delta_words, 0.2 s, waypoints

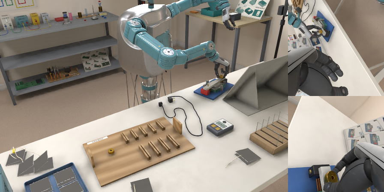R 441 713 1440, 0 100 0, 100 0 -3, 11, tips 16 29 125, 16 65 126, 7 45 70. L 603 514 1810, 68 73 -6, 46 -36 81, 22, tips 15 -28 124, 24 -65 125, 7 -66 125. Base. Camera 785, -3 50 87, 100 6 0

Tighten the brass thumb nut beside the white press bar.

R away 1 open 5t501496499i499504499m500500499 L right 0 close 1t500500500i500501500m500501500 B500500500
